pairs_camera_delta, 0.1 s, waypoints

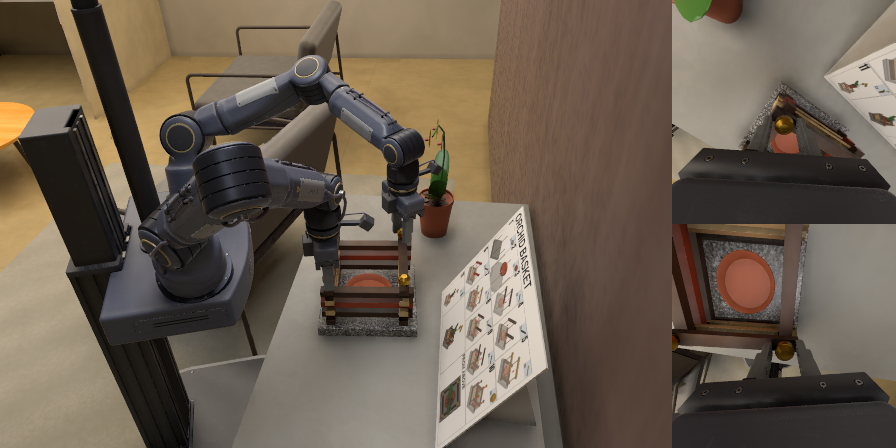R -16 116 1181, 6 80 59, 8 59 -80, 34. L 153 20 1290, 6 80 59, 42 52 -74, 34. Base. Camera 937, -6 -80 -59

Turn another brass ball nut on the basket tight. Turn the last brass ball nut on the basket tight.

R: position x=+0 y=+0 z=-1 rotation rx=-1.4 ry=-20.0 rz=-14.5 | L: position x=+0 y=-1 z=+0 rotation rx=-1.6 ry=-22.0 rz=-16.1 | base forward=+0 left=+0 turn_left=+0.0
